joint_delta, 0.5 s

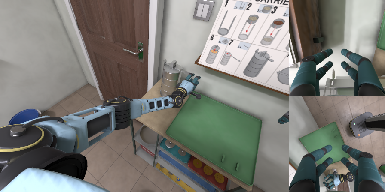R joints 123 43 -111 93 113 -91 -105, 492 -201 1183, 0 0 -100, -88 47 0, 22, tips 19 -19 131, 19 19 131, -19 19 131, -19 -19 131. L joints 54 10 -71 40 -77 -28 139, 771 102 999, 98 -18 0, 0 1 -100, 19, tips 19 18 131, 19 -18 131, -19 -18 131, -19 19 131. Torso joints 787. Base. Head 31 47. Camera 123 40 1487, 58 36 -73, 52 -85 0

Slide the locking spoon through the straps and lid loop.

R500500500500500500500501t500500500m500501500r500500500 L508505480471460501568501t500500500i500500500m500499500r500500500 B500500500
